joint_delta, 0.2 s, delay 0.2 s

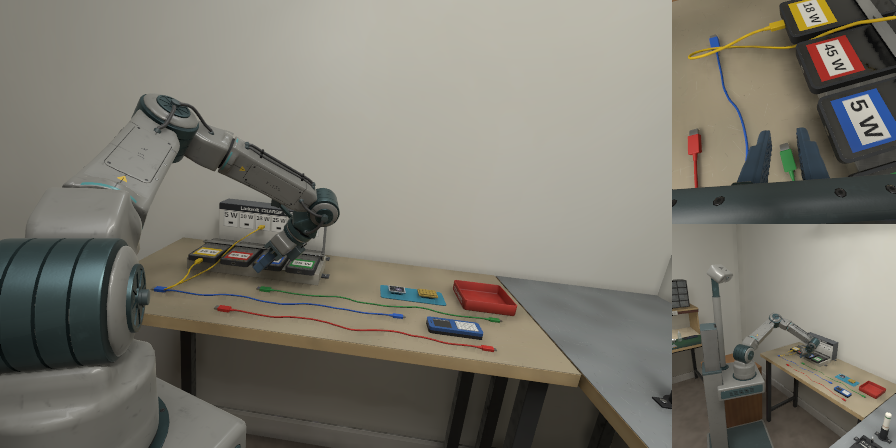R joints -42 64 -65 99 89 97 -147, 574 146 68, -8 65 -76, 99 12 0, 25. Torso joints 480. Base. Camera -110 -335 401, 89 38 -25, 41 -91 9

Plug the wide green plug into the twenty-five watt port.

R579507568419416502425500 B500500500
